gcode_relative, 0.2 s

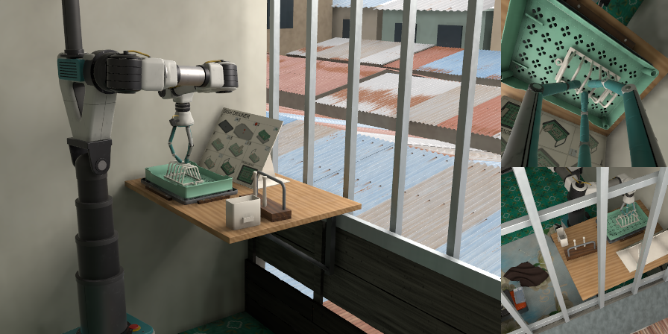R 510 168 114, 0 0 -100, 16 99 0, 16, tips 0 -15 199, 12 7 199, -12 8 199. Base. Camera -1052 -1757 751, 69 68 -26, 70 -71 0

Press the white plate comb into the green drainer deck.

G91 G1 X0.0 Y0.0 Z0.0 A0.0 B0.0 C0.0 S9.0
